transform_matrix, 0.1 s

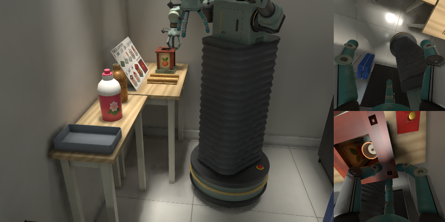R 8 -633 917, 3 0 -100, -100 3 -3, 34, tips 0 -26 146, 21 12 145, -22 12 145. L 448 69 1202, 0 0 -100, 0 -100 0, 142, tips 0 82 147, 71 -41 147, -71 -41 147. Base. Camera 1321 1089 1465, -52 -72 -45, -81 59 -2
right matrix: -0.034 -0.999 0.032 0.008 -0.999 0.034 0.001 -0.633 -0.002 -0.031 -1.000 0.917; gripper: 0.034; thumb: 0.000 -0.026 0.146; index: 0.021 0.012 0.145; middle: -0.022 0.012 0.145
left matrix: 1.000 0.001 -0.002 0.448 0.001 -1.000 0.001 0.069 -0.002 -0.001 -1.000 1.202; gripper: 0.142; thumb: 0.000 0.082 0.147; index: 0.071 -0.041 0.147; middle: -0.071 -0.041 0.147
base: 0.000 0.000 0.000

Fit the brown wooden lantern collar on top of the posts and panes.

right matrix: -0.034 -0.999 0.034 0.008 -0.999 0.034 0.001 -0.633 -0.002 -0.034 -0.999 0.912; gripper: 0.019; thumb: 0.000 -0.001 0.134; index: -0.005 -0.005 0.129; middle: 0.005 -0.007 0.128
left matrix: 1.000 0.001 -0.002 0.448 0.001 -1.000 0.002 0.069 -0.002 -0.002 -1.000 1.202
